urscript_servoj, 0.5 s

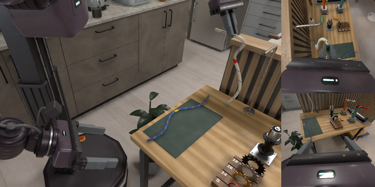R joints 0 114 -95 118 64 19 -113, 286 -443 224, 83 33 -46, 42 -90 13, 110. L joints 79 8 -50 53 -79 -21 -115, 671 -48 369, 31 -48 -82, -84 -54 0, 11. Torso joints 818. Camera 391 -772 643, -4 79 -61, 100 5 0
servoj([0.0073, 1.9971, -1.6634, 2.0572, 1.1172, 0.3400, -1.9708]) # right
rq_move(0) # right
servoj([1.3849, 0.1310, -0.8735, 0.9327, -1.3790, -0.3672, -1.9988]) # left
rq_move(229) # left
set_torso([0.818])

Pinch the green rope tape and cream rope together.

servoj([0.0161, 1.9867, -1.6680, 2.0502, 1.1109, 0.3390, -1.9747]) # right
servoj([1.6723, 0.1182, -1.0895, 0.7801, -1.4013, -0.1158, -1.8774]) # left
rq_move(254) # left
set_torso([0.821])
